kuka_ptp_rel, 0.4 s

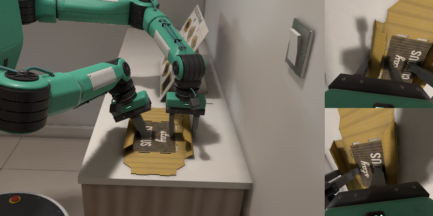R joints 84 1 -102 93 -121 72 -12, 549 151 815, 39 14 -91, -85 -33 -41, 0. L joints 84 34 -96 83 88 -81 -21, 657 189 823, -3 -1 -100, -94 -34 3, 56. Torso joints 569. Base. Camera 906 -692 1389, -30 83 -47, 93 35 3

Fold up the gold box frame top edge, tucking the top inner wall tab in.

R: GRIP(0.2)
L: PTP_REL {A1 0.20, A2 0.30, A3 1.48, A4 0.34, A5 4.07, A6 -3.04, A7 -0.32}
L: GRIP(55.0)
